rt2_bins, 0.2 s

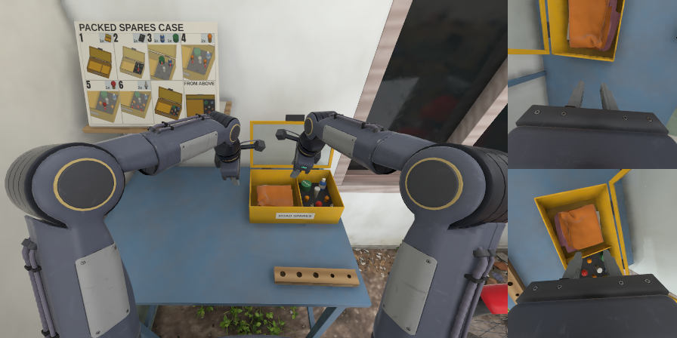R 601 -138 218, 34 14 -93, 93 -20 31, 40. L 561 58 216, 25 -8 -96, -97 1 -25, 30. Base. Head 0 41. Camera 58 0 697, 75 0 -66, 0 -100 0

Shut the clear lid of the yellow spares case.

0 132 128 135 137 122 115 148 121 141 132 129 130 126 178 128 128 128 128 128
